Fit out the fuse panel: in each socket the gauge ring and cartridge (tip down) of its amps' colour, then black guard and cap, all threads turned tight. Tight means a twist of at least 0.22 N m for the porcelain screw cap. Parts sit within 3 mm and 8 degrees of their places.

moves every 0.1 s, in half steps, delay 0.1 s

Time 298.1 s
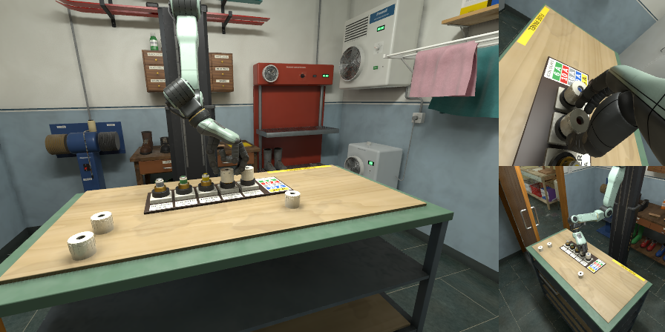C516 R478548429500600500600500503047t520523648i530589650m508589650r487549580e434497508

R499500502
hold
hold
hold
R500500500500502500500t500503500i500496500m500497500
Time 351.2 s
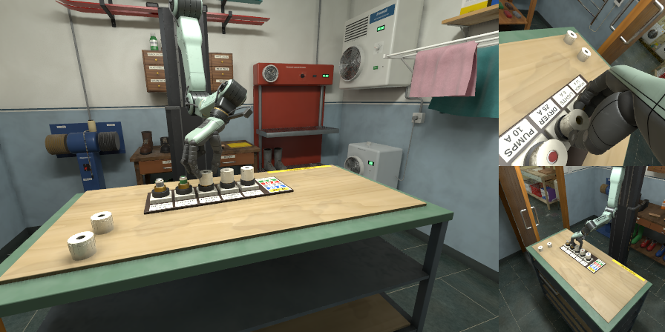C516 R462547423500600499414500449033t518529649i531582650m508581649r486551568e441498516

R499498497503546499500
R499498497503528499500
hold
R499498497502502501500
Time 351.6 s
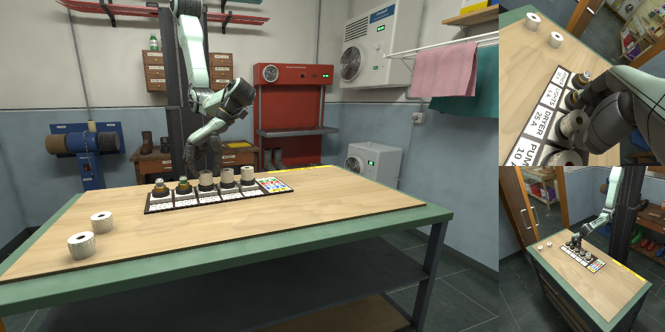C516 R462547423500600499402500482033t518529649i531582650m508581649r486551568e446495507

Rt506519495
R500500500500500500500
hold
hold
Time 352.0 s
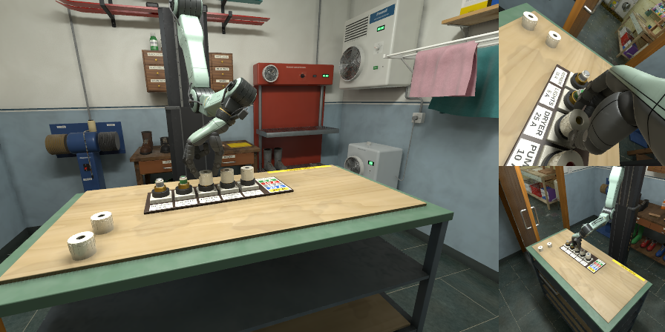C516 R462547423500600499401500483033t519529649i531582650m508581649r486551568e446495507

hold
Rt503518496m500494498
R500500496503498499500t501509498i499496499m500497499
R500498496503496499500t500499500i500501500m499500500
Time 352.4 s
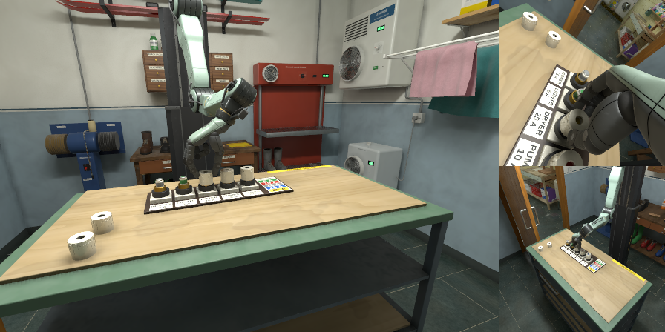C516 R462547423500600499402500483033t520529649i531582650m508581649r486551568e446495507

R500498496503496499500m500501500
R499500497503494499500
R501500498500492500500t501500500i500501500m501501500
R500500500500484500500t501499500i500502500m500502500
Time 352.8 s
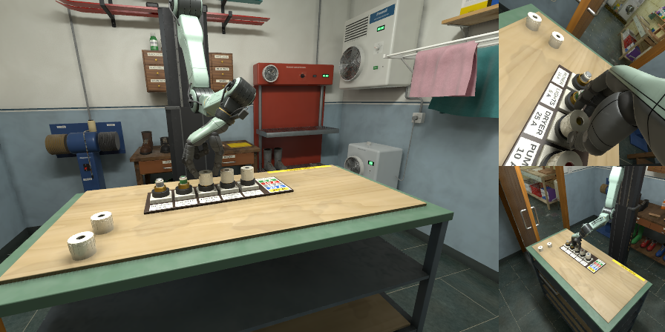C516 R462547423500600500402500479037t519526649i531583650m508582649r486551568e446495507

R500500500500462500500t501495500i500506500m500506500r500499501
R500502500500440500500m500507500r500498506
R499500502500430500500t500498500m500504500r500497508
R498500503500428500500r500498508
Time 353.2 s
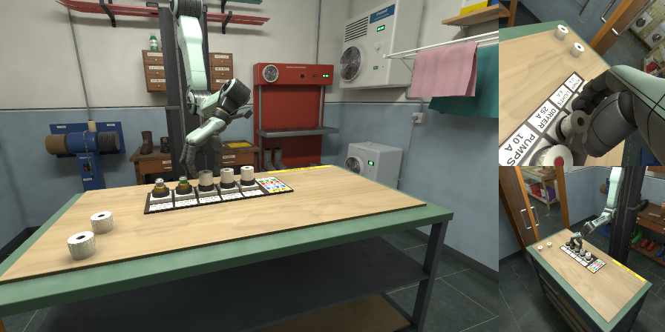C516 R462547422500600500415500447047t520522649i531589650m508589649r487550571e442497514

R499500502500428500500r500499506
R500500500500430500500r500500504
R500502500498432499500
R499502502499436497500
